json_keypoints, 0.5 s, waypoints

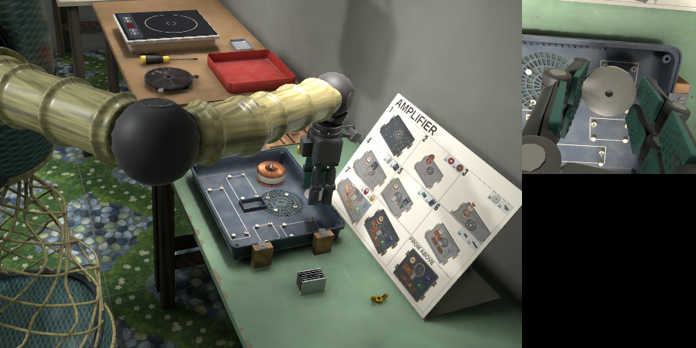R 757 -316 101, 0 0 -100, -6 -100 0, 49. Base. Camera 365 -1292 822, 22 80 -55, 98 -21 8
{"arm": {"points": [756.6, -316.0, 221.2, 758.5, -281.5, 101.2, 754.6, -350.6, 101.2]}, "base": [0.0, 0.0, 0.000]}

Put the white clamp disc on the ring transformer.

{"arm": {"points": [714.5, -175.5, 219.0, 710.5, -145.0, 99.0, 717.8, -206.7, 99.1]}}
